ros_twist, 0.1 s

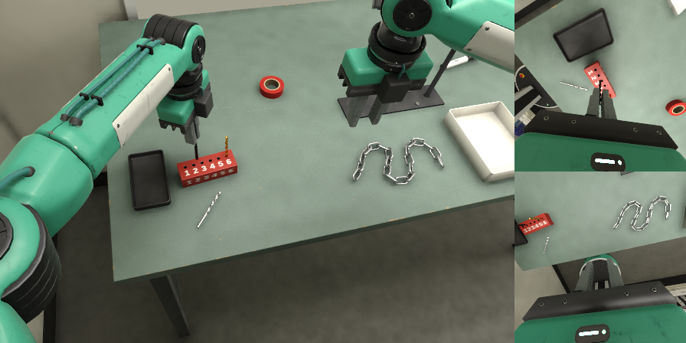R 653 -146 258, 0 0 -100, -5 -100 0, 26. L 774 115 126, -4 -5 -100, 84 -54 0, 5. Camera 303 147 715, 52 -19 -83, -25 -97 6

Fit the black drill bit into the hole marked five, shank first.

right_twist: {linear: {x: 0.000, y: 0.001, z: 0.000}, angular: {x: 0.00, y: 0.00, z: 0.00}}
right_gripper: {position: 0.026}
left_twist: {linear: {x: 0.010, y: -0.103, z: 0.032}, angular: {x: 0.00, y: 0.00, z: 0.00}}
left_gripper: {position: 0.000}
